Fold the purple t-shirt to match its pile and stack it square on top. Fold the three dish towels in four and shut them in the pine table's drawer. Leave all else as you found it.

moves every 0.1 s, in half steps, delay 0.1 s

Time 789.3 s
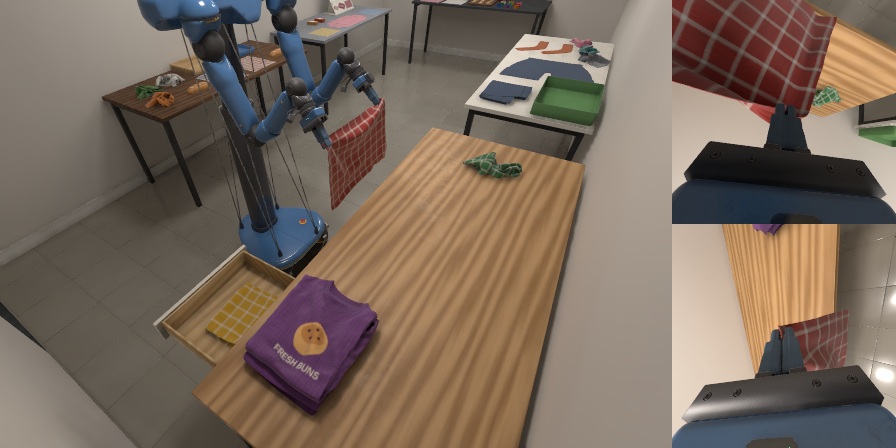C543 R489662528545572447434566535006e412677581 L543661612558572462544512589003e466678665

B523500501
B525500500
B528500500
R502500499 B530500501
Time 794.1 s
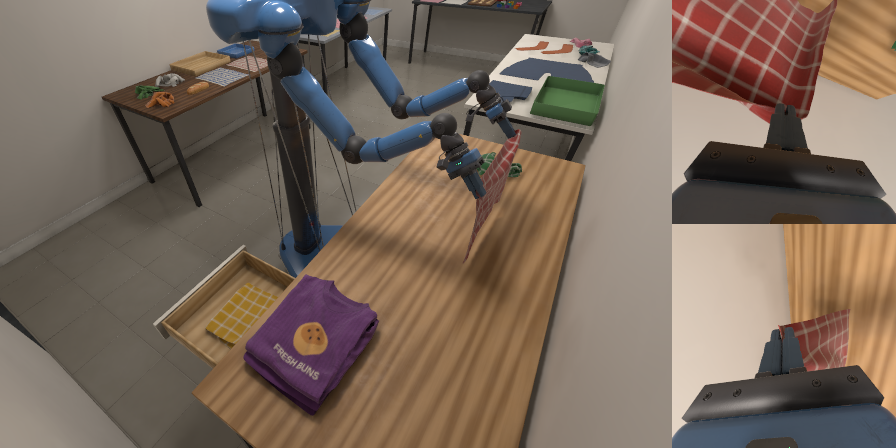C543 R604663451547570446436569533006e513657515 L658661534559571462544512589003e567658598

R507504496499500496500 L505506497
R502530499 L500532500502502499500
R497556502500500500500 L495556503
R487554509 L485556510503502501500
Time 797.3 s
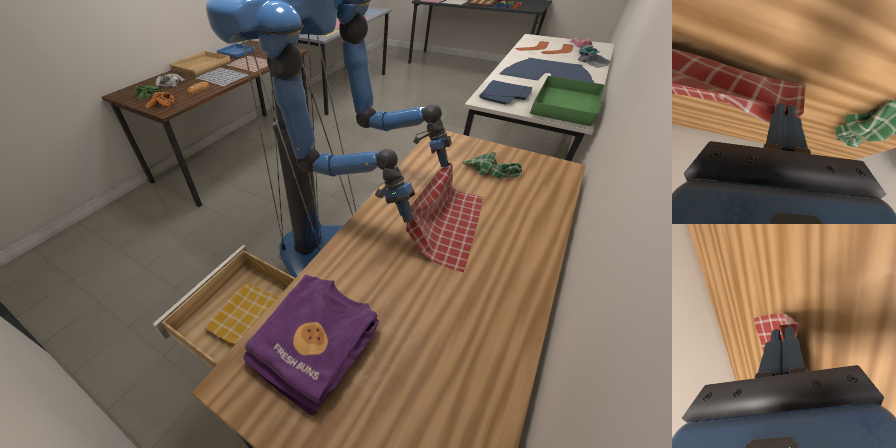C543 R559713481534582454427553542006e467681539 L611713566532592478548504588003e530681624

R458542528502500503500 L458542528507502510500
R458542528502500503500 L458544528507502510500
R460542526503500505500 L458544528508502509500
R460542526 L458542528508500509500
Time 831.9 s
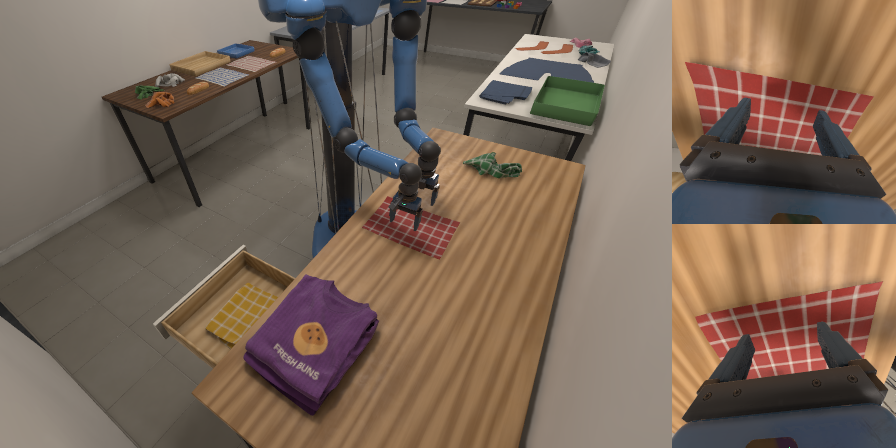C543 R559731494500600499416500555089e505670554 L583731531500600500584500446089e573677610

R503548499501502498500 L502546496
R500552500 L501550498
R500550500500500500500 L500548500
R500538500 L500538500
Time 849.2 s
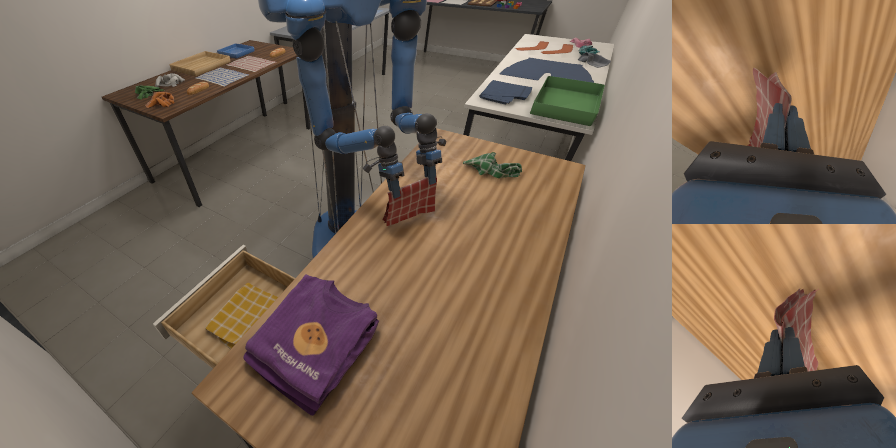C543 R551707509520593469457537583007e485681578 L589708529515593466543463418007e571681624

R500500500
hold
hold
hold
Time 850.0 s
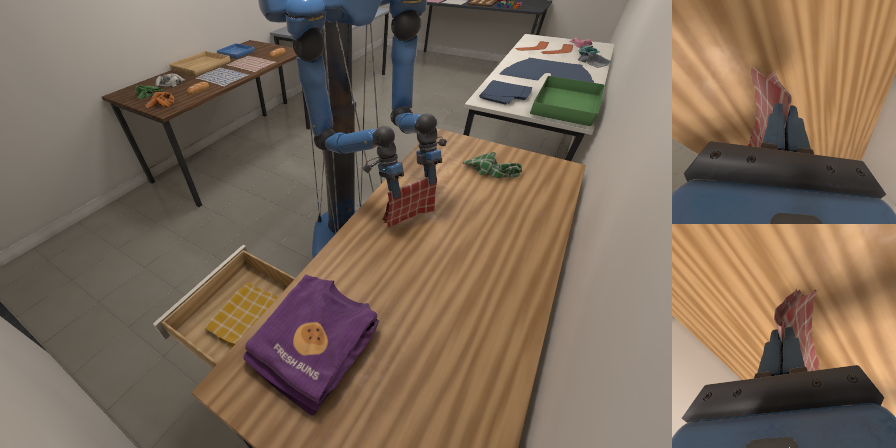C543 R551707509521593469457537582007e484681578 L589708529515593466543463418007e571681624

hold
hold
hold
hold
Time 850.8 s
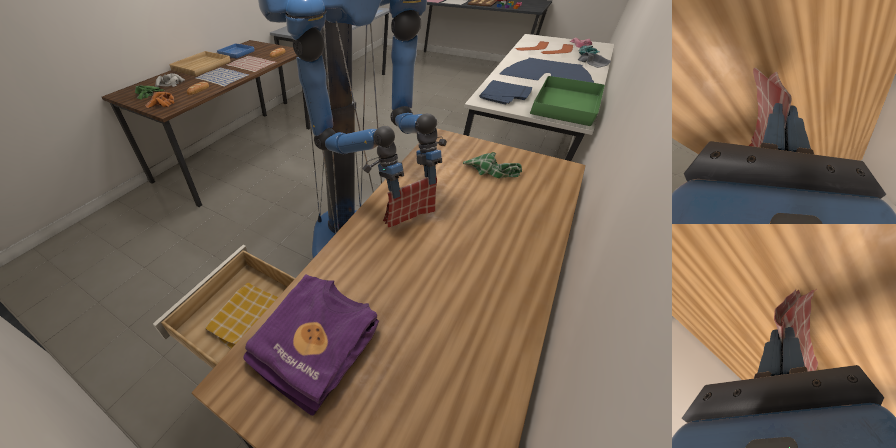C543 R551707509521593469457537582007e484681578 L589708529515593466543463418007e571681624

B496492504
B494488507
B492485509
B490481510
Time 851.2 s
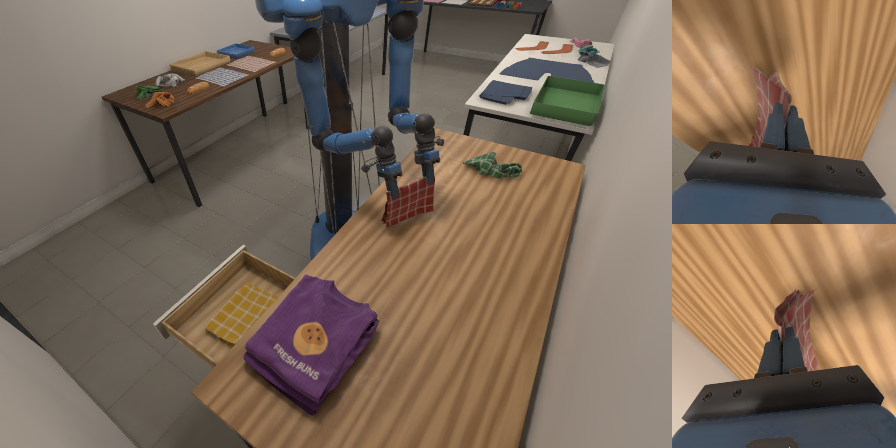C543 R549708510521593469456537582007e481681578 L587708531515593466544463418007e568681624

B488477512
B486474515
B485471516
B483468517
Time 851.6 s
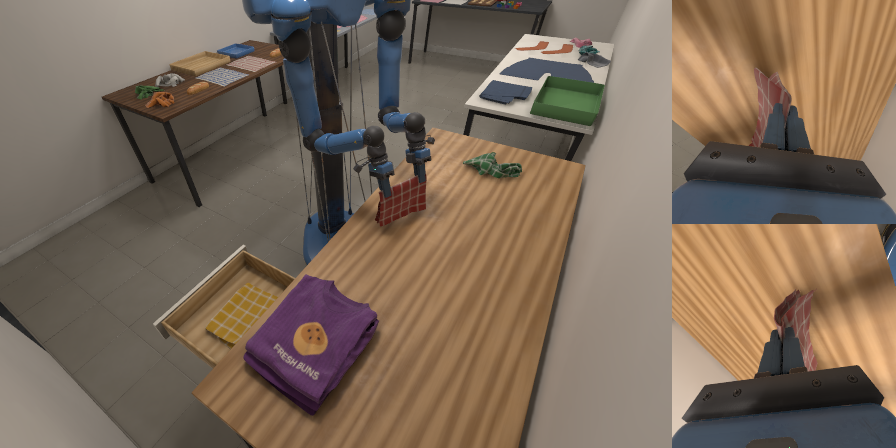C543 R542707511522593470452537580007e472681577 L579708534517593467548463420007e557681627

B482465519
B481462521
B480460522
B479458523
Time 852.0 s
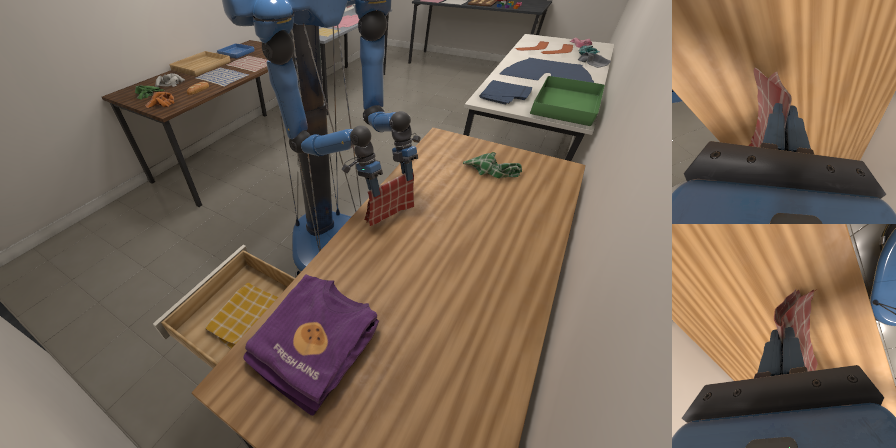C543 R531707513524593472448537577007e458681574 L566708537519593468552463423007e539681629

B478456524
B477455525
B476454526
B476453526
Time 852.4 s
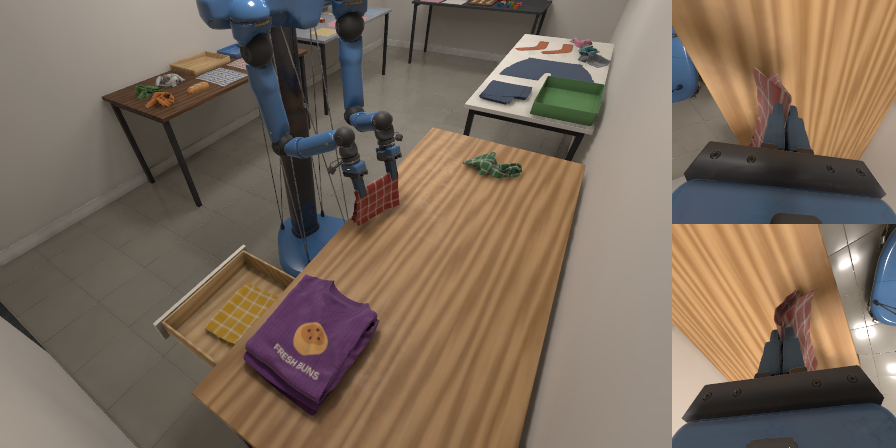C543 R517707514526593473442537573007e441681569 L551708541521593469558463428007e518681630

B476452526
B476452526
L500500500 B476452526
B476453526
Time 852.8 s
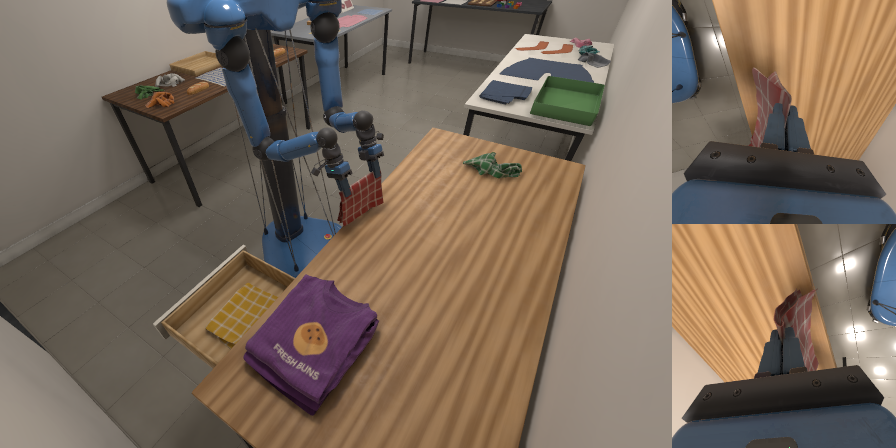C543 R503707514528593476436537568007e422681563 L534708544523593471564463433007e494681630

B477454526
B477455525
B478456524
B478458523
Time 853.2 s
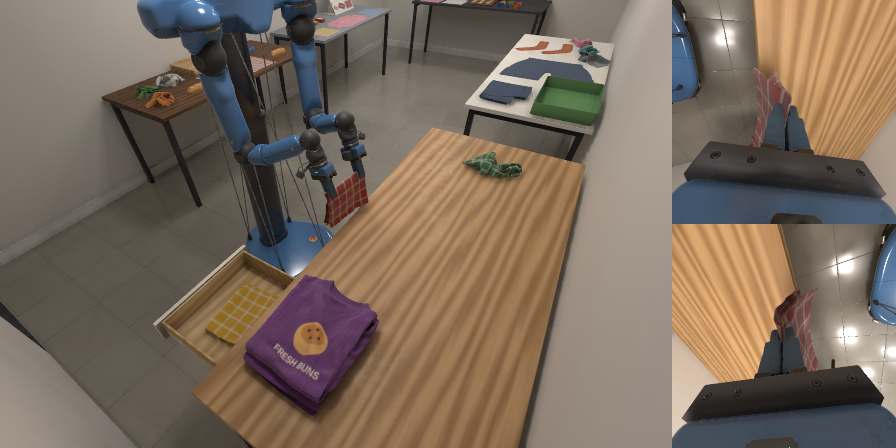C543 R489707513530593478431537562007e404681555 L518708545526593473569463438007e470681627

B479460522
B480462521
B482464519
B484467518
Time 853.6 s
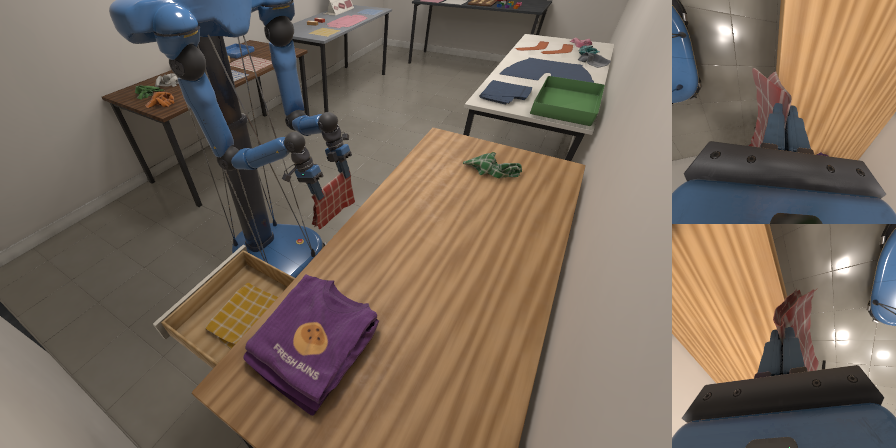C543 R477707511532593480427537557007e389681547 L503708545528593475573463443007e450681624

B485471517
B486474515
B488477513
B490480511
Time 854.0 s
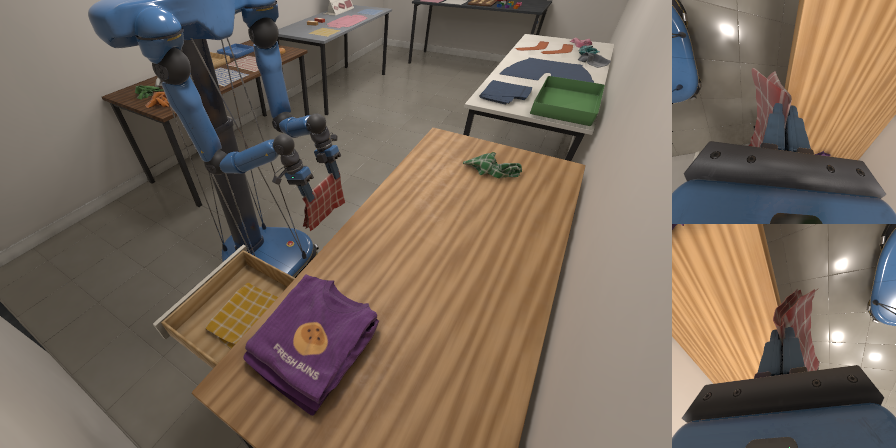C543 R468707509533593482424537554007e378681540 L493708544529593476576463446007e435681620

B491484509
B493487507
B495491505
B498495502
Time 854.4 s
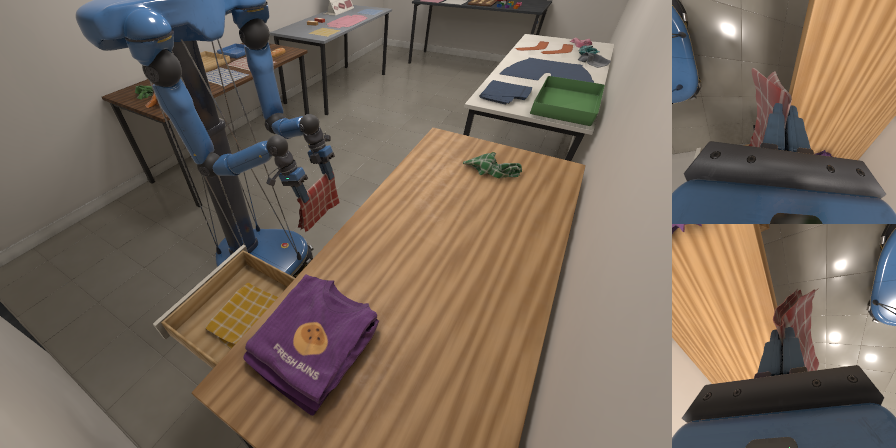C543 R464707507533593483423537552007e373681536 L488708543529593477577463448007e427681618

B499498500
B500496500
B500490500
B500483500
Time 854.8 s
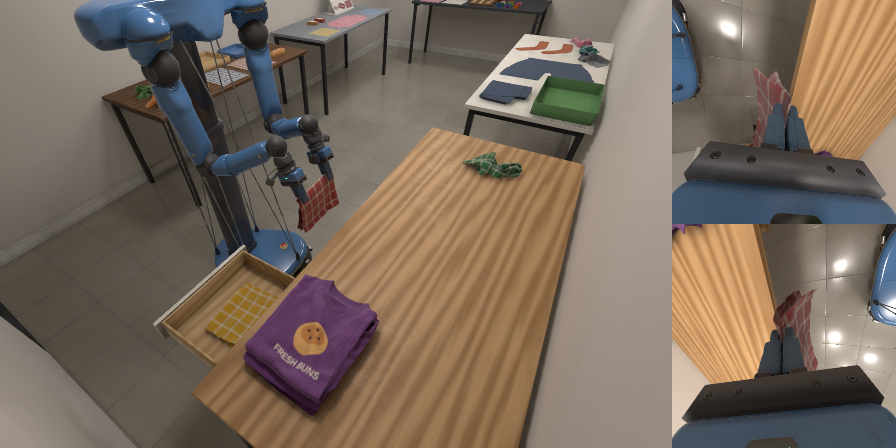C543 R463707507533593483423537551007e371681535 L487708543529593477577463449007e425681617

B500476500
B500470500
B500465500
B500461500
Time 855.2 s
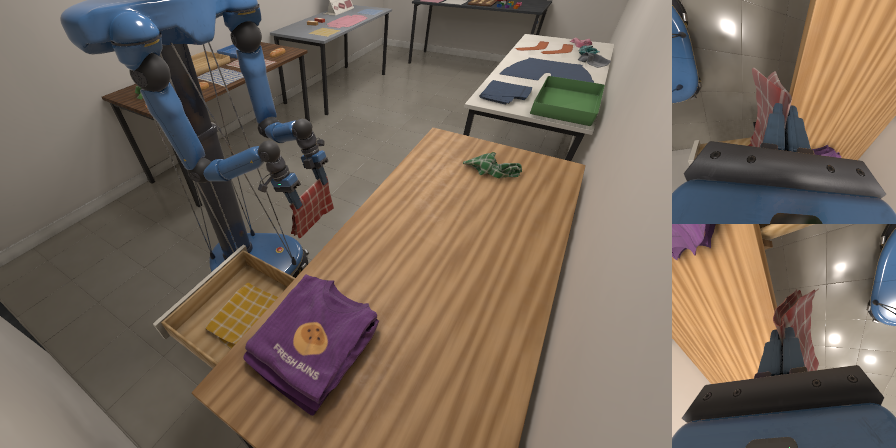C543 R457707497533593483423537552007e366681527 L481708533529593477577463449007e420681609

B500457500
B500453500
B500450500
B500446500
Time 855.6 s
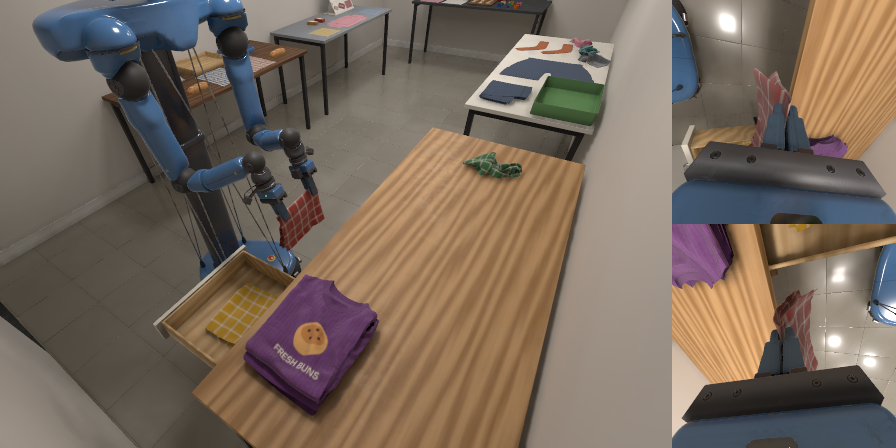C543 R446707480533593483423537552007e355681511 L470708516529593477577463449007e410681592

B500443500
B500442500
B500441500
B500440500
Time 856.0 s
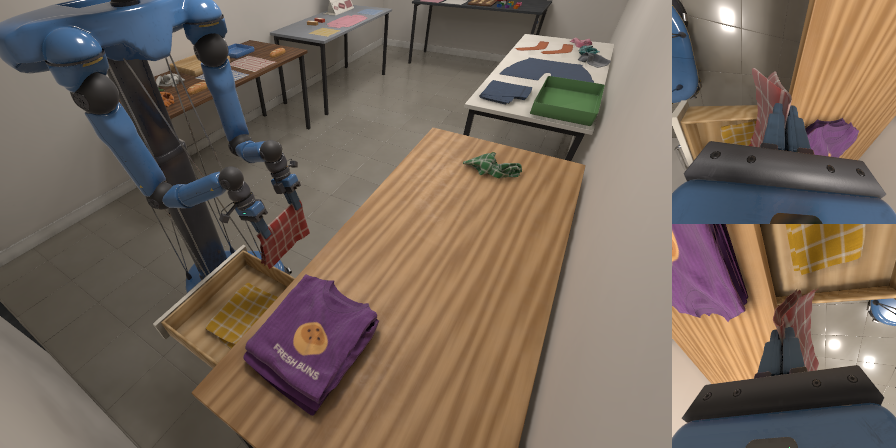C543 R430707456533593483423537552007e338681484 L454708492529593477577463449007e392681566

B500440500
B500440500
B500442500
B500444500
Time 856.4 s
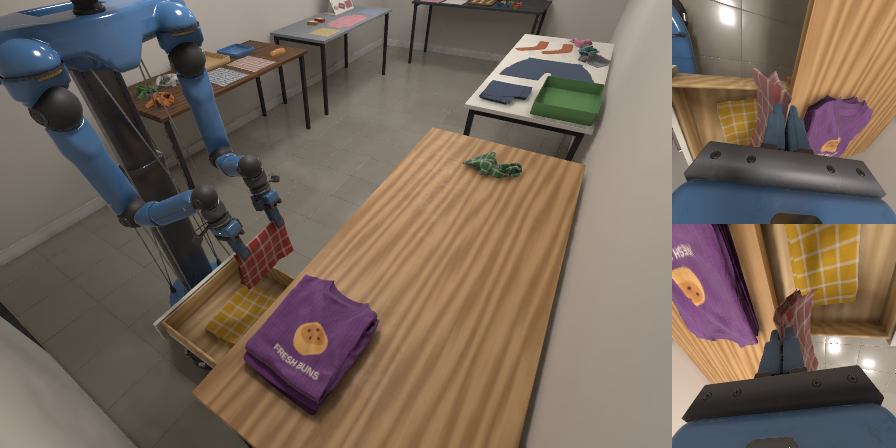C543 R415707433533593483423537552007e323681461 L439708469529593477577463449007e377681543

B500446500
B500449500
B500453500
B500457500
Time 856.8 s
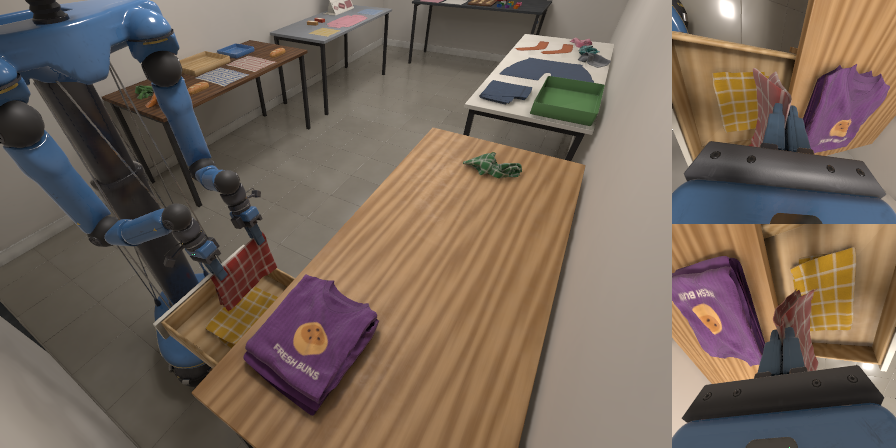C543 R404707416533593483423537552007e313681446 L428708452529593477577463449007e368681528

B500461500
B500466500
B500472500
B500478500
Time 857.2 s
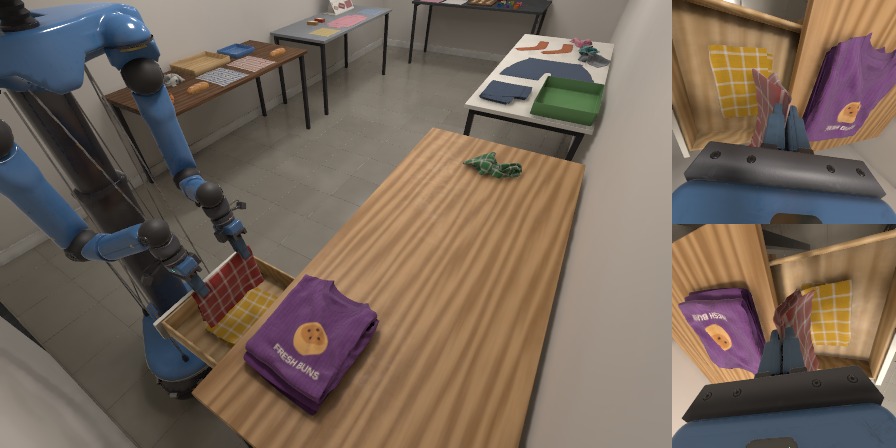C543 R395707402533593483423537552007e304681432 L418708438529593477577463448007e358681513

B500483500
B500489500
B500495500
hold
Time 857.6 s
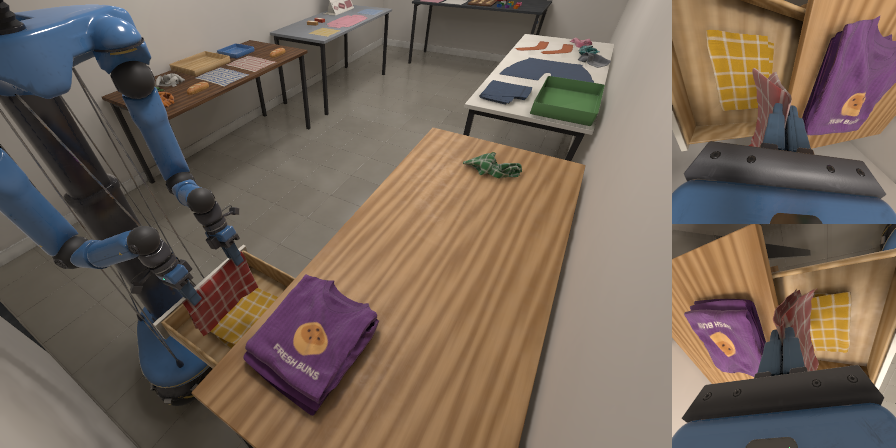C543 R391707396533593483423537552007e299681425 L415708432529593477577463449007e354681507

hold
hold
hold
hold
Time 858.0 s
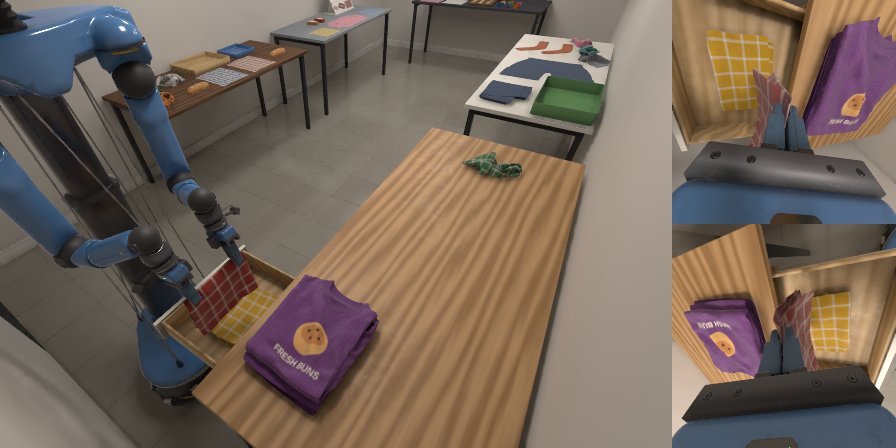C543 R391707397533593483423537552007e299681425 L415708433529593477577463449007e353681507

R505508508 L507506507
R515516519 L515516516
R524524525 L524524525
R530532528 L529530529
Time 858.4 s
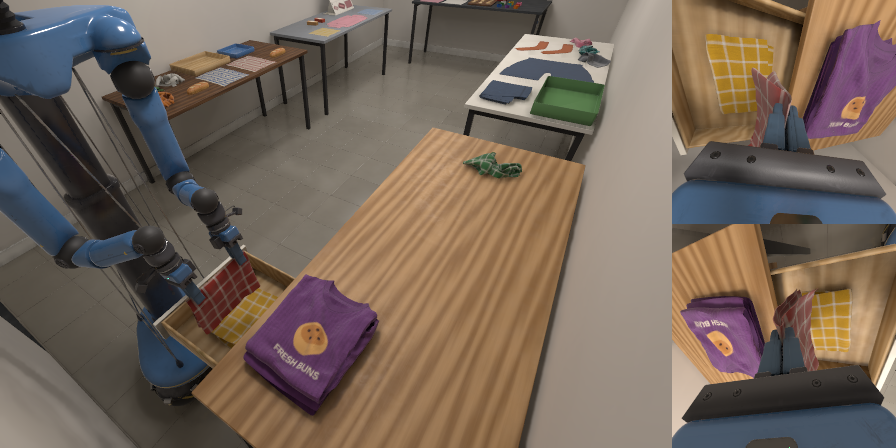C543 R393710399533593483423537552007e300681425 L417710435529593477577463449007e353681507

R531534525 L529534526
R528534520 L528534520
R525534512 L525534512497498499500
R522536505 L522536505
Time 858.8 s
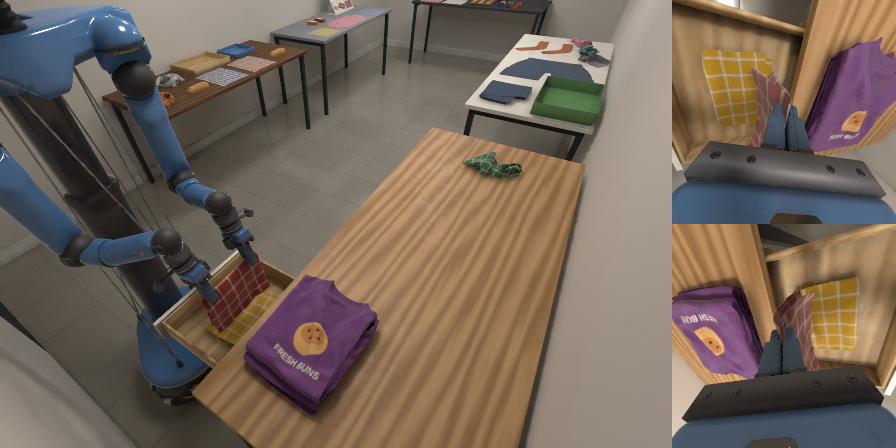C543 R400718404533593482423537552007e303680425 L424718440529593477577463449007e353681510

R521536496 L521536496
R521536489 L521536489
R525538484 L525536484
R527538482 L528536481
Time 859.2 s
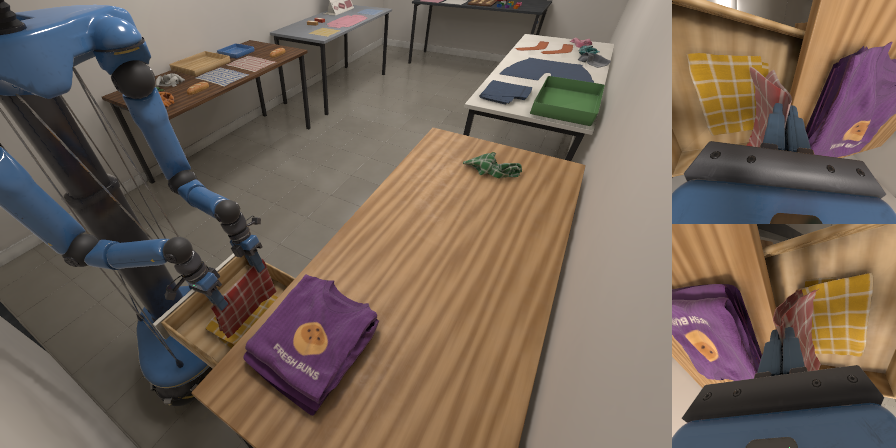C543 R406728402533593483423537552007e308679425 L429728438529593476578462450007e355681508

R527538482 L527538482
R521540484 L522542486
R512542492 L512544492
R500544500499500498500 L500542500
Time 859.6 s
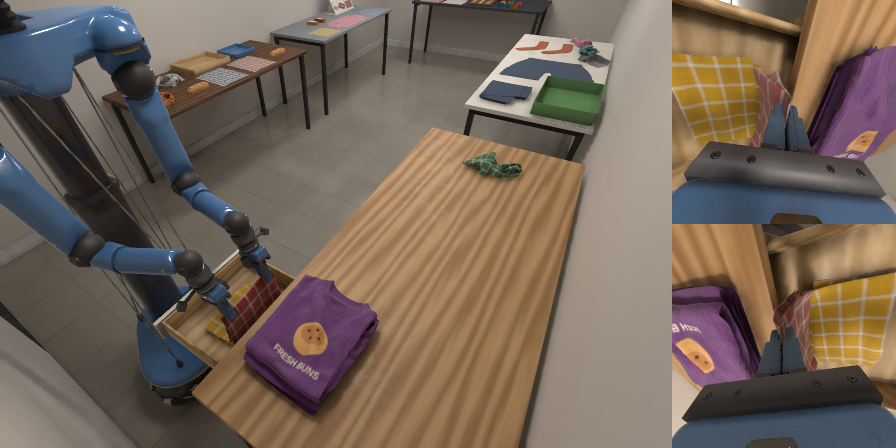C543 R411736399533593483423537552007e312678423 L434736435529593476578463450007e359680505

R487534509498500497500 L487534509499500498500
R475524516497500495500 L475524516498500497500
R465518523497500495500 L465518523497500495500
R462516525497500495500 L460518526497500495500
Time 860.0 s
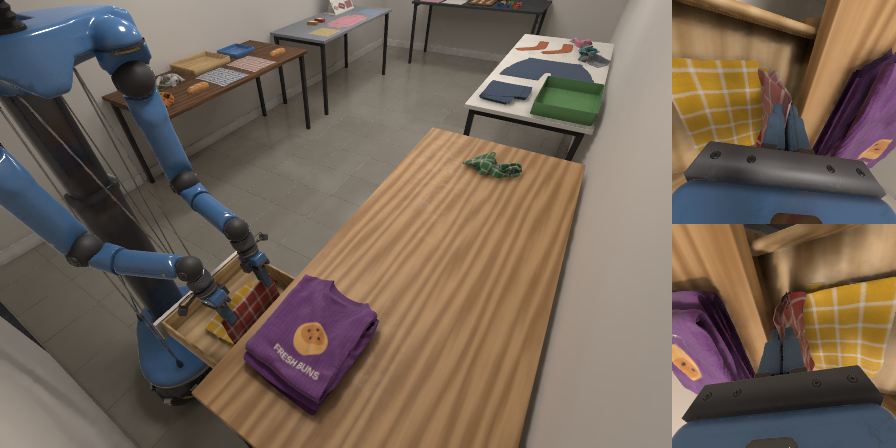C543 R407743402535592481424540551007e309679424 L431743437531592475577461450007e357681507

R462518525497500495500 L462520525497500495500
R463522524498500497500 L465522523498500497500
R467526522498500497500 L467524522498500497500
R468528521 L468526521498500497500
